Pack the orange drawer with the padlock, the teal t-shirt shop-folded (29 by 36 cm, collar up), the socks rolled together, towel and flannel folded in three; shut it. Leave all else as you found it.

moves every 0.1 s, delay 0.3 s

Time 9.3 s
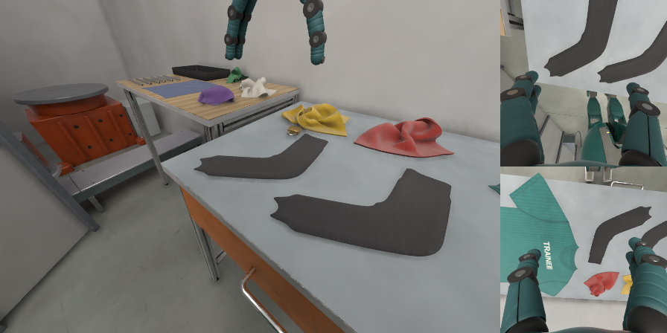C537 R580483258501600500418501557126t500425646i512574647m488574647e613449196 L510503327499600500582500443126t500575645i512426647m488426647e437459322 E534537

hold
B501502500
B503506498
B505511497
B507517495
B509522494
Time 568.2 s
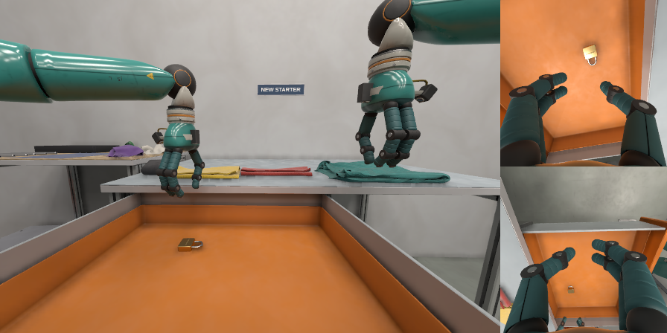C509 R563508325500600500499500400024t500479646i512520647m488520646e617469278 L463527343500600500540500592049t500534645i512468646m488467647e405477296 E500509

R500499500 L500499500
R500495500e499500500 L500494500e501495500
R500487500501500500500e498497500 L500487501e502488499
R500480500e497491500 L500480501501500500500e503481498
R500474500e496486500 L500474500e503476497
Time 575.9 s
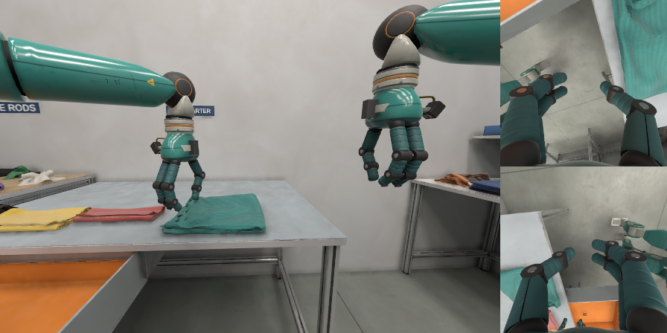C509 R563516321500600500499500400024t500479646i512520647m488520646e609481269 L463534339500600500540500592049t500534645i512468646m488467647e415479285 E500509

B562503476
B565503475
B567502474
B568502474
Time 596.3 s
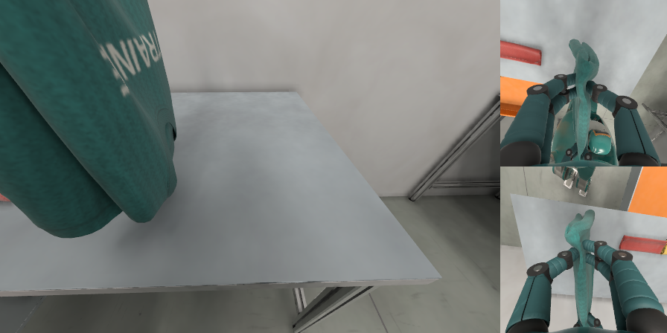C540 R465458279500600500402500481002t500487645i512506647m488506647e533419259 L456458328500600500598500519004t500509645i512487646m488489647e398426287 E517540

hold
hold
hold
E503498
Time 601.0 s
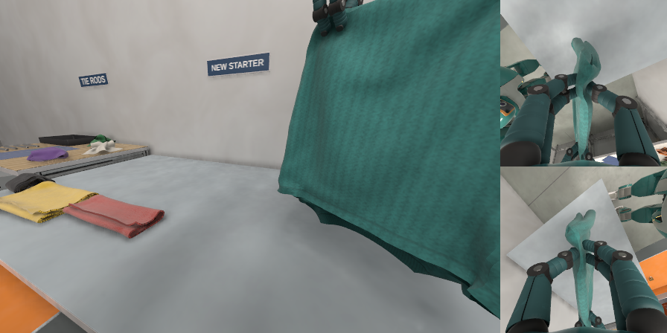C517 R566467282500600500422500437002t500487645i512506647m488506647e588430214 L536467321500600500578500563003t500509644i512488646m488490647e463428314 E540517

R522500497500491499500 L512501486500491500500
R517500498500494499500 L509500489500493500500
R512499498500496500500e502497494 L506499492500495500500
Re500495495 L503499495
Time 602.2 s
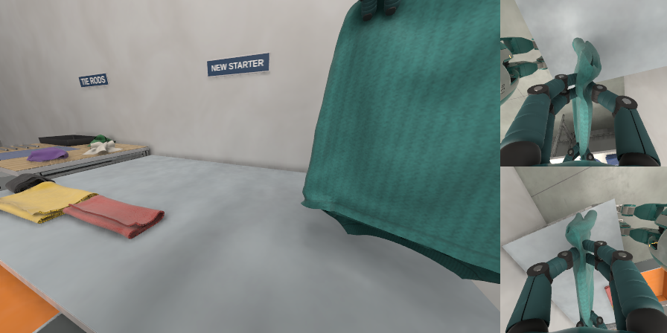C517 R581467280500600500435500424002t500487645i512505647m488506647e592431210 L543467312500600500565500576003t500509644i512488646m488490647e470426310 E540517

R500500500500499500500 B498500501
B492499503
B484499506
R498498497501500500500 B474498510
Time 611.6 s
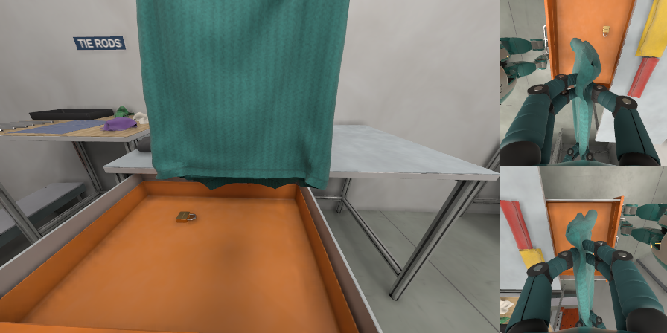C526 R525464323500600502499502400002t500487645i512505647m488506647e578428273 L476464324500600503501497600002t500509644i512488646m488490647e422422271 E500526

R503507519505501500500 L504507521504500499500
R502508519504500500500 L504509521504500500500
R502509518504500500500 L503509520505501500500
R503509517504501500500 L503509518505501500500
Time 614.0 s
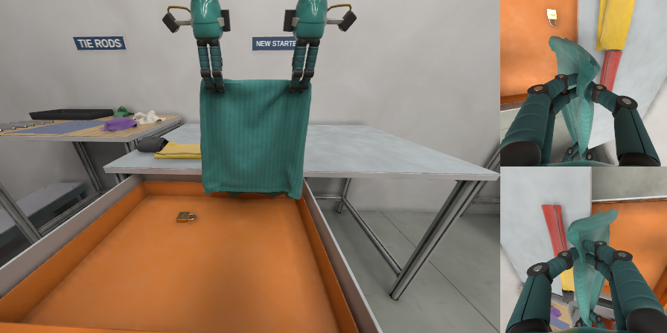C526 R530501358502593536496536407002t500487645i512505647m488506647e578448281 L481502360502594535504465593002t500509644i512489646m488490646e431444282 E500526

R500513511504500500500 L500513511504500500500
R500509514504500500500 L500509514504500500500
R500506516504500500500 L500507516504500500500
R500505517503500500500 L500504518504500500500
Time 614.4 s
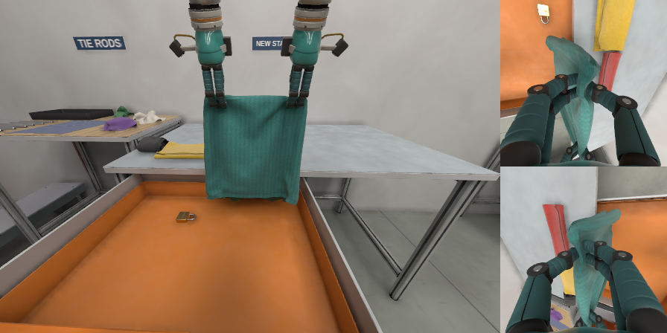C526 R531509362502591541496541409002t500487645i512505647m488506647e578452282 L481509364502591540504459591002t500509644i512489646m488491646e431448284 E500526

R500502515503500500500 L500502515503500499500
R500500511 L500501511502500499500
R500499506 L500500505502500500500
R500500502501500500500
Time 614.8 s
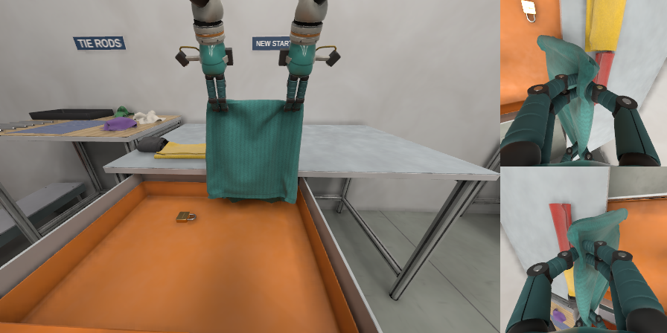C526 R531511370502589545496545411002t500487645i512505647m488506647e574455283 L481512372502589545504455589002t500509644i512489646m488491646e435452285 E500526

hold
hold
R500499500
hold
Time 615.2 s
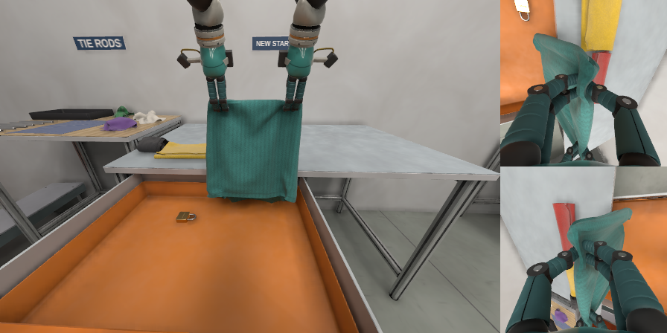C526 R531511371502589546496546411002t500487645i512505647m488506647e572456283 L481511373502589546504454589002t500509644i512489646m488491646e436453285 E500526

hold
hold
hold
hold
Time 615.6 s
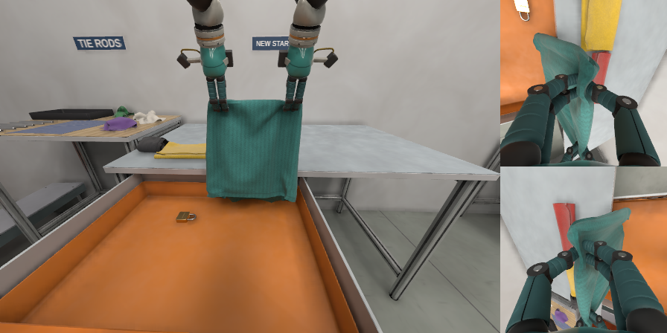C526 R531511371502589546496546411002t500487645i512505647m488506647e572456283 L481511373502589546504454589002t500509644i512489646m488491646e436452285 E500526

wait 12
R500512487e512498498 L500512487499500500500
R500524473499500500500 L500523474498500500500
R500529468498500500500 L499528469e479497497
R499527469498500501500 L499527470498500500500e483497497
R500528470497500500500 L499528470497500500500
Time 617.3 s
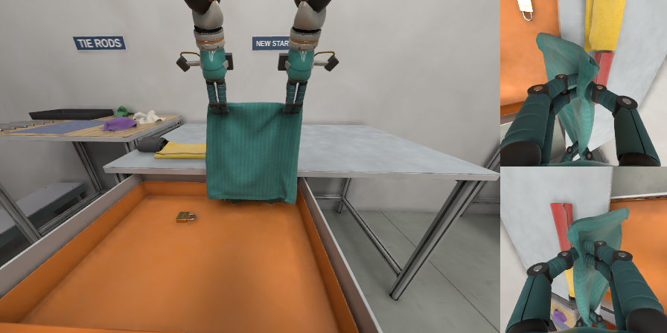C526 R530518363502589545496545411002t500487645i512505647m488506647e577456282 L481518365502589545504455589002t500509644i512489646m488491646e431452285 E500526

R501530470497500500500 L499530470497500500500
R499528471496500500500 L499527471497500500500
R499528470495500500500 L499528470495500501500
R499530470495500500500 L499529470495499501500
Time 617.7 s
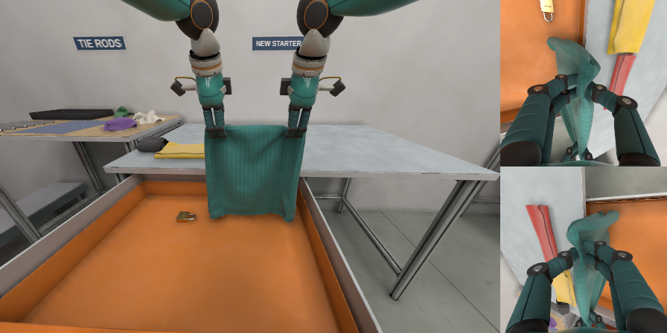C526 R530529351502590543496543410002t500487645i512505647m488506647e585459281 L481529354502591542504458591002t500509644i512489646m488491646e424452283 E500526

R500529471495500500500 L499529471495500500500
R500529471495500500500 L499530471495500500500
R499529471495500500500e504510499 L499529471495500500500
R499530471495500500500e503510499 L499529471495500500500
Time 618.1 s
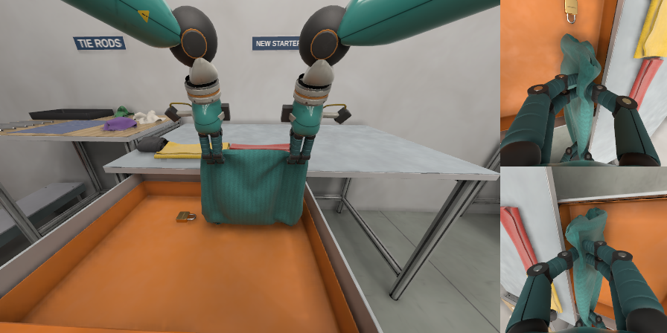C526 R529542338502593536496536407002t500487645i512505647m488506647e588464280 L480542340502593536504464593002t500509644i512489646m488491646e421456283 E500526

R499529471495500501500 L499529471495500500500
R500528471495500501500 L500528471494500500500
R500528471494500500500 L500529470494500500500e501512501
R499529470493500500500 L499529470493500501500
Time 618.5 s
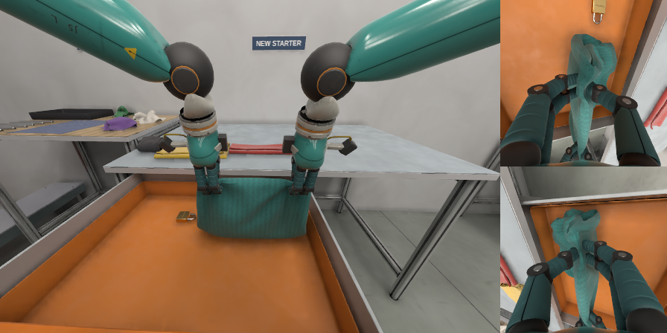C526 R529555325501596529496529404002t500487645i512505647m488506647e590469279 L480555328501596529504471596002t500509644i512489646m488491646e420461283 E500526

R499529470492500500500 L499528471492500501500
R499528470492499500500 L499528470492500500500
R499528470492500500500 L499528470492500500500
R499528470492500501500 L499528470492500500500
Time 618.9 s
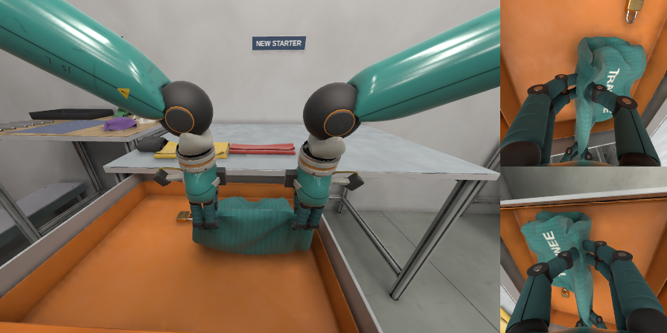C526 R529568312501598519495519402002t500487645i512505647m488506647e590476279 L479568314500598519504481598002t500509644i512488646m488490646e420467284 E500526

R499528470492500501500 L499527470492500500500
R499528470492500500500 L499527470492500500500
R499525472493500500500 L499526472493500500500e505517499
R500515483495500500500 L499516483495500500500
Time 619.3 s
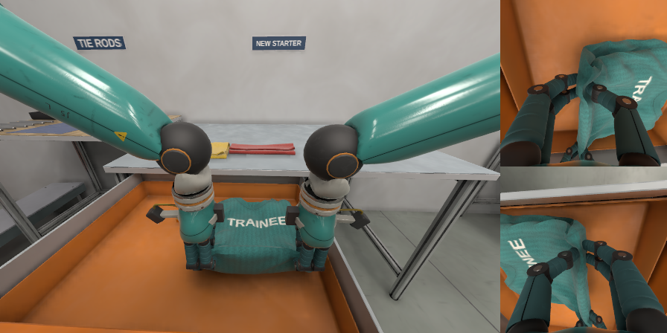C526 R528580298500600507495507400002t500487645i512505647m488506647e590484277 L479580300500600507505493600002t500508644i512488646m488490646e420476283 E500526

R500505494 Lt500476486
L500500500
hold
hold
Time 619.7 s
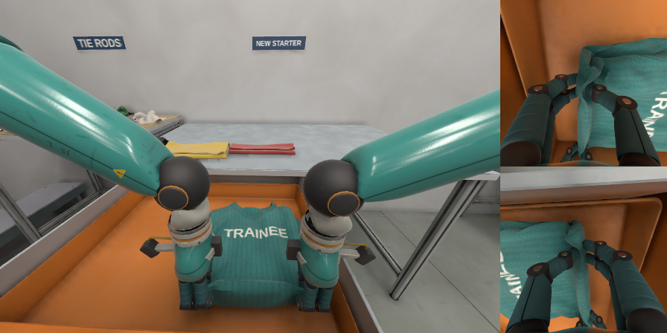C526 R528587290500600500495500400002t500487645i512505647m488506647e589489276 L478587293500600499505501600002t500508644i512488646m488490647e421481283 E500526

hold
hold
R501499501
hold
R500500500
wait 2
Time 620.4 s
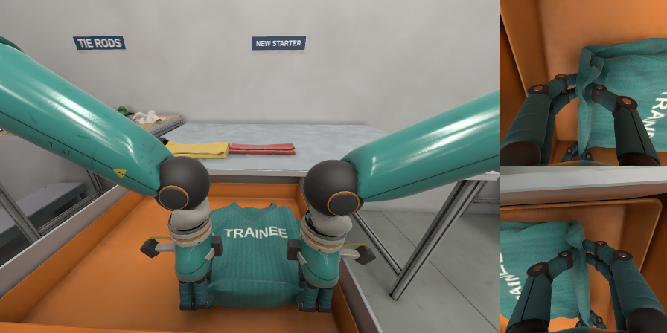C526 R528587290500600500495500400002t500487645i512505647m488507647e589489276 L478587293500600499505501600002t500508644i512488646m488490647e421481283 E500526

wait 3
E500503
E500521
E500549
E500574
E500582
E500567
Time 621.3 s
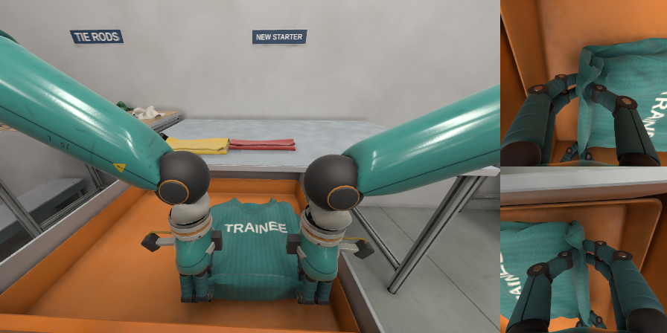C530 R528585291500600500495500400002t500487645i512505647m488507647e589487277 L478585293500600499505501600002t500508644i512488646m488490647e421478283 E500530

hold
hold
hold
hold
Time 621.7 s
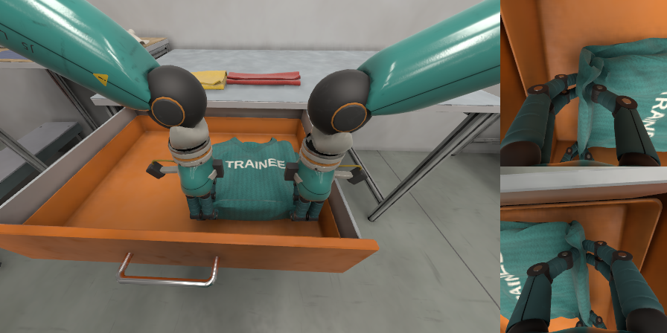C548 R528577294500600500496500400002t500487645i512505647m488507647e589479280 L478577296500600499505501600002t500508644i512488646m488490647e421471287 E500548

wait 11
R500501499 L500501498
R500502498 L500503497
R499504496499500500500 L500504495499500501500
R499506494 L500505495
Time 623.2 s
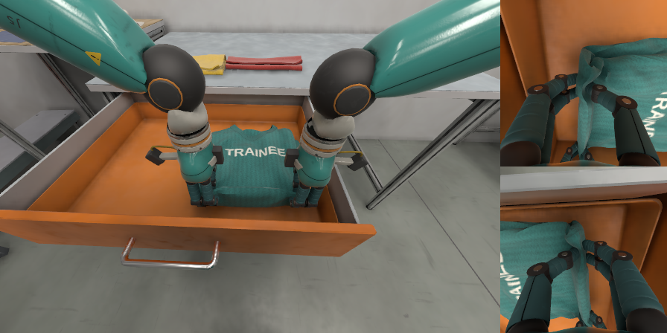C549 R528577294500600500495500400002t500487645i512505647m488507647e589479281 L478577297500600499505501600002t500508644i512488646m488490647e421471287 E500549

R500507493498500500500 L500506494498499500500
R500506493 L499507493
R499506493498499501500 L500506493499500500500
R499506494 L500506493498500500500
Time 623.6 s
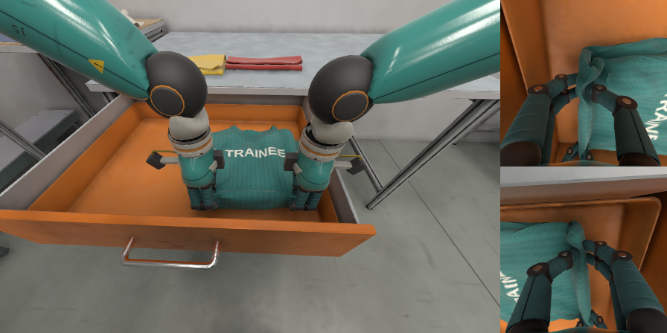C549 R528579292500600498495498400002t500487645i512505647m488507647e589481280 L478580294500600498504502600002t500508644i512488646m488490647e422472287 E500549

R500505496499500500500 L500504495
R500503497 L500503497
R500501498499500500500
L500501499
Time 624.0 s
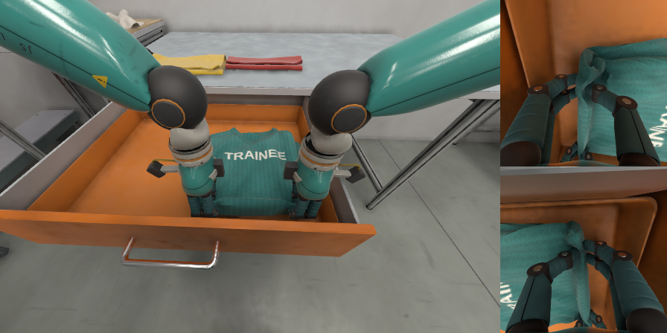C549 R527582290499600496496496400002t500487645i512505647m488507647e589483280 L478582292500600496504504600002t500508644i512488646m488490647e422474286 E500549

hold
hold
Rt500524487i500482490m500481489 L500500500499500500500t500480488i500517492m500518491
R500500500499500500500t500509495i500497496m500496496 Lt500494496i500505497m500505496
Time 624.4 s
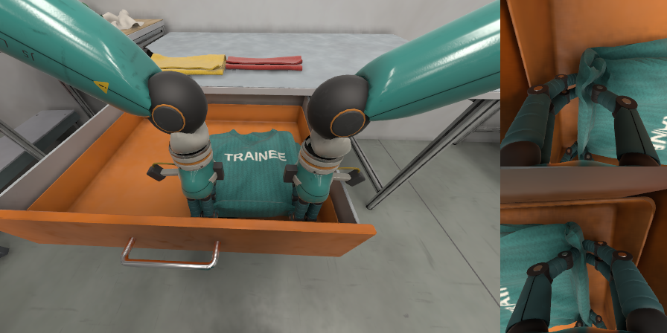C549 R527582289499600495496495400002t500487645i512505647m488507647e588483280 L478582291500600496504504600002t500508644i512488646m488490647e422475286 E500549

R500500499t500492499i500514499m500513499 L500500499499500500500t500512501i500491500m500490500
R499500499498500500500t500486501i500519500m500518500e497497502 L500500499498500500500t500518501i500487500m500485500
R500500499498500500500t500484501i500520500m500519500 L500499499497500500500t500519501i500486500m500484500
R500499500498500500500t500489501i500512500m500512500 Lt500513501m500490500
R500500499497500500500t500496500i500504500m500504500 L500500499498500500500t500504500i500496500m500496500
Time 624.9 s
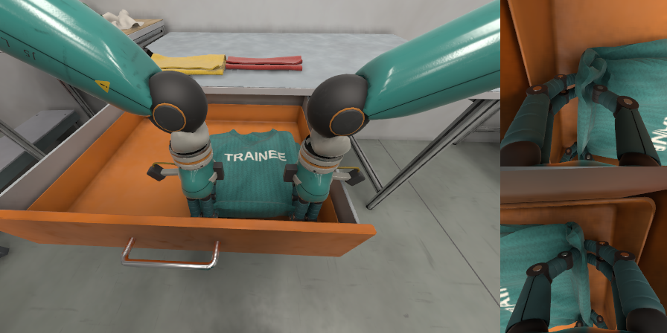C549 R527582289499600494496494400010t500485644i512512646m488512646e588483280 L478582291500600494504506600012t500514644i512484646m488486646e422475286 E500549

R500500499 L500500498497500500500t500500501i500497501
R500500498498500500500t500501500 L500500497497501500500t500497499i500501500m500502499
R500500498497500500500 Lt500492498i500506499m500507499
L500500498498500500500t500488497i500509498m500510498
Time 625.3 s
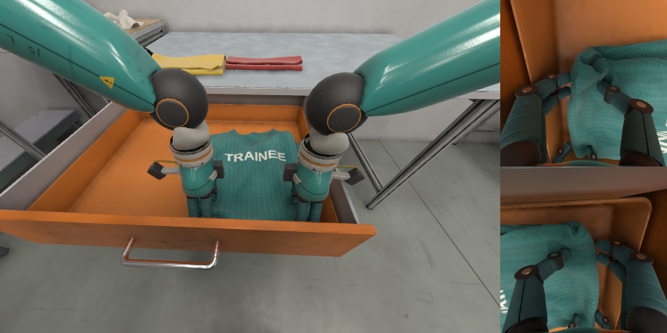C549 R527582288499600490496490401038t500472645i512527646m488527647e588482280 L478582291500600490504510599037t500529645i512475646m488474646e422475286 E500549

R500499499498500500500 L500500498497500500500t500492498i500506499m500507499
R500499499498500500500 L500499499498500500500t500496500
R500500499498500500500 L500499499498500500500t500500501m500501501
Lt500502502i500500501m500499501
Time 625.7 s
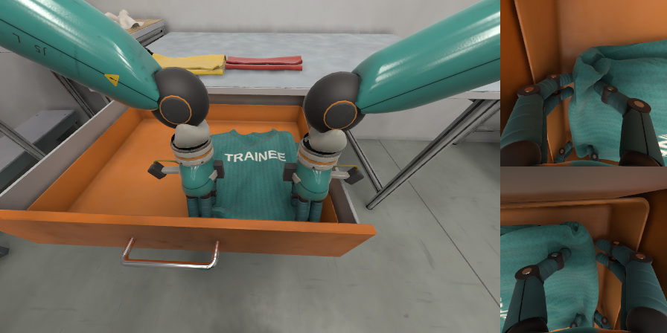C549 R527582288499599487496487401036t500473645i512526646m488526647e587483280 L478582290499599487504513599022t500520643i512481645m488481645e422476286 E500549

R500500500499500500500 L500500500499500500500
hold
hold
R500499499499500500500 L500499500499500500500t500501500
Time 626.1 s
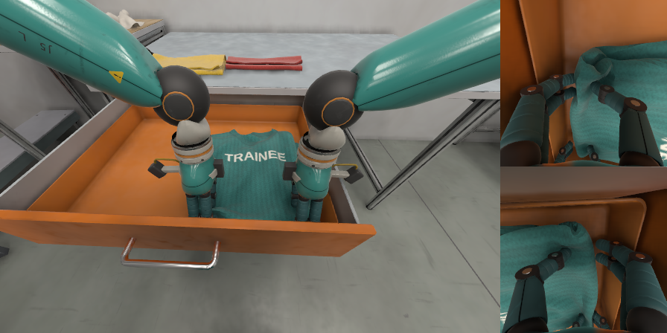C549 R527582287499599485496485401036t500473645i512526646m488526647e587483280 L478582289499599484505516599020t500519644i512482645m488482646e422476286 E500549

R500497498498501500500 L499498499498500500500
R500495497497501500500 L499496498497500501500m500499501
R500494496496500500500 L500494498497500501500
R500493497497500500500 L501493498497500500500
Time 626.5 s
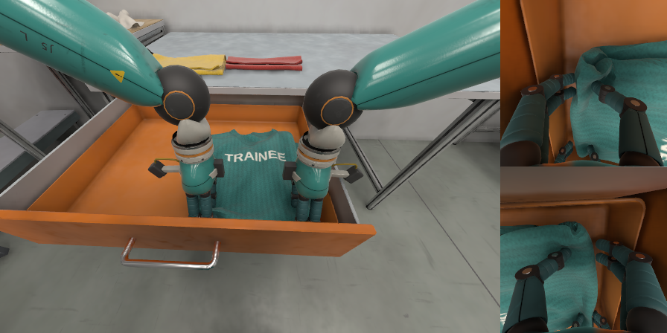C549 R527581287499599483495483402036t500473645i512525646m488526647e587483280 L478581289499598482504518598022t500521645i512482646m488482646e422476286 E500549

R500492498498500500500 L500493498
R500492499 L499492499i500499501
R500492499 L499492500t500506501i500492501m500493500
R500492499 L500492500
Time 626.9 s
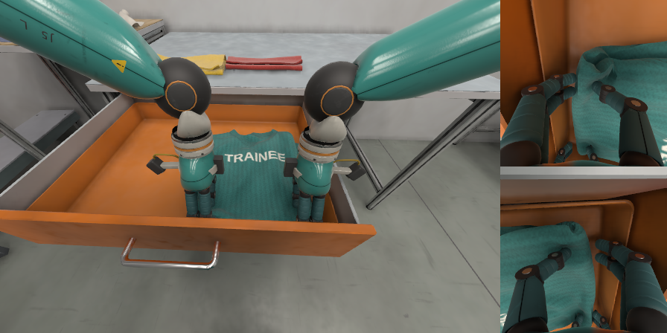C549 R527578286499598479495479402035t500473645i512525646m488525647e588481280 L478579288499598478504522598022t500521645i512482646m488481647e421475286 E500549

R500493500 L500492500
R500494500 L500494500
R500496500 L500496499
R500498500 Li500498500
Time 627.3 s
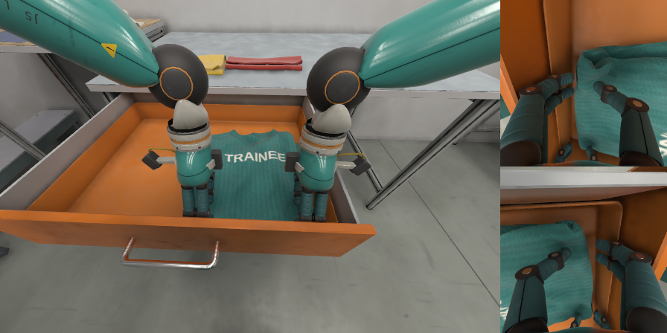C549 R527575286499598478495478403036t500473645i512525646m488526647e589479281 L478575288499598478504522598034t500526646i512476647m488475647e420472286 E500549

hold
hold
R500492502501500500500i500501500 L500492501501500500500i500498499
R500483504502500500500 L500483503502500500500
